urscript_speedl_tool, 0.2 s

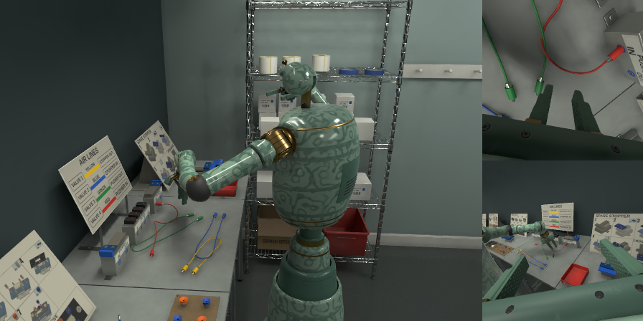R 176 377 2030, -83 16 -53, -54 -1 84, 110. L -257 751 1594, -14 96 24, -52 -28 81, 30. Base. Camera 834, 0 34 94, 100 0 0

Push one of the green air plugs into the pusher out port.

speedl(in_tool([0.000, 0.000, 0.000, 0.00, 0.00, 0.00]), a=5) # right
rq_move(0) # right
speedl(in_tool([-0.070, -0.145, 0.028, 0.53, -1.06, -1.12]), a=5) # left
rq_move(184) # left
set_base([0.000, 0.000, 0.00])
